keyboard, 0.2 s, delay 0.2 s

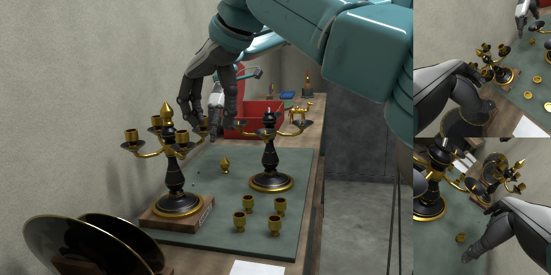R 21 274 922, 0 100 0, -50 0 -86, 71, tips 15 -12 123, 16 105 124, 6 44 79. L -3 145 565, 0 100 0, 76 0 -65, 46, tips 15 -16 124, 21 -77 126, 4 -77 126. Camera 408, -2 30 95, 100 8 0

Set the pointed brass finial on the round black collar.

R> f14 x16 thumb -1 11 2 index -1 -18 1
